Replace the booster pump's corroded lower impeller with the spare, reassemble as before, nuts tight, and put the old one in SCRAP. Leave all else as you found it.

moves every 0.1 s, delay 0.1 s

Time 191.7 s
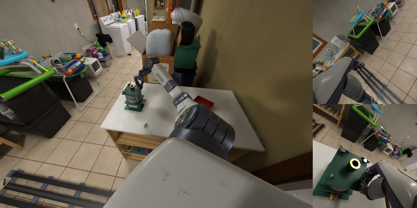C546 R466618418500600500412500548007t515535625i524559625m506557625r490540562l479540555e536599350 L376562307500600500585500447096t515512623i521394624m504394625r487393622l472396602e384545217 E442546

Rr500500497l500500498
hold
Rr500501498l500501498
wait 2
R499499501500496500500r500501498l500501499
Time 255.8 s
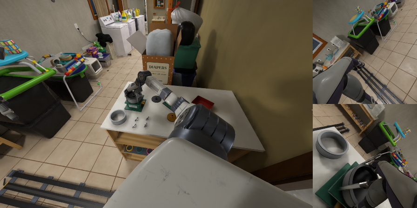C546 R453637409501599515400500507096t517486622i521615619m504612623r487607621l472604602e533605346 L376562307500600500585500447096t515512623i521394624m504394625r487393622l472396602e385545217 E442546

R500474500t496521503i500481506m501485502
R500472500e498493505
R500472500t495520503r501494502e497493505
R500472500
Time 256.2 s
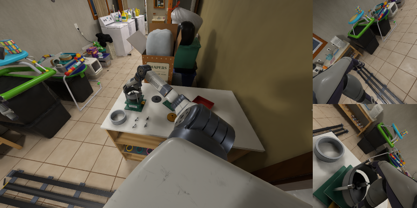C546 R453626409501599516400500508096t517486622i521615619m504612623r487607621l472604602e533602348 L376562307500600500585500447096t515512623i521394624m504394625r487393622l472396602e385545217 E442546

R500473500
R500473500t495520503r501493502
R501473499
R501474499
